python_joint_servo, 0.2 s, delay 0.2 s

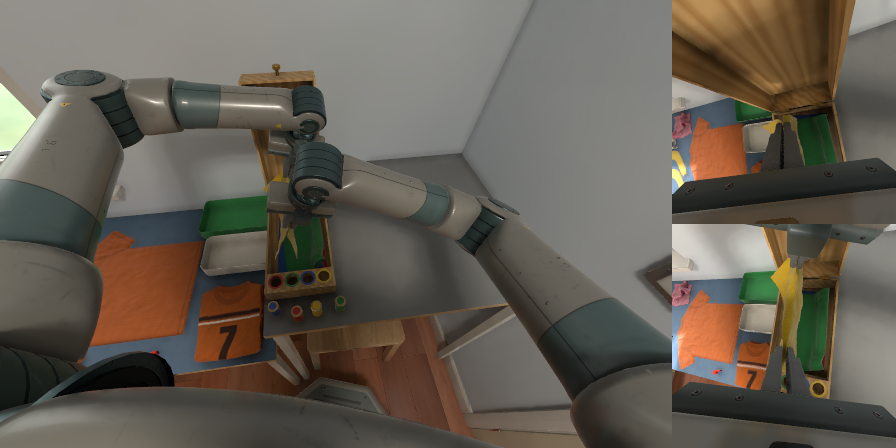R joints 64 1 -73 113 51 -95 84, 486 192 190, 25 38 -89, 29 -91 -31, 8. L joints 90 34 -99 103 -114 97 -96, 665 250 186, 26 37 -89, 29 -91 -30, 3. Torso joints 905. Base. Head 10 52. Camera 131 15 676, 60 11 -79, 17 -98 0
right.servo_j([1.115, 0.022, -1.267, 1.976, 0.888, -1.652, 1.467])
right.gripper.move(0.008)
left.servo_j([1.573, 0.593, -1.719, 1.796, -1.993, 1.695, -1.683])
left.gripper.move(0.003)
torso.move(0.905)
base.move(0.000, 0.000, 0.000)
head.move(0.174, 0.907)

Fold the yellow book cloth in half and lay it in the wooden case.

right.servo_j([1.065, -0.018, -1.289, 1.935, 0.829, -1.589, 1.475])
right.gripper.move(0.004)
left.servo_j([1.557, 0.630, -1.759, 1.815, -2.027, 1.706, -1.695])
left.gripper.move(0.005)
base.move(0.000, 0.000, 0.001)
head.move(0.172, 0.907)
